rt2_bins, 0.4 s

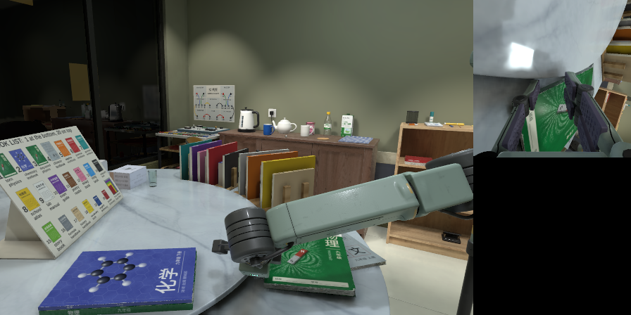R 827 -87 8, -34 -69 -64, -29 -58 76, 37. Base. Camera 1038 490 379, -25 -95 -21, -97 25 1

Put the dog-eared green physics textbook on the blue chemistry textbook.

0 114 143 128 128 128 150 176 128 128 128
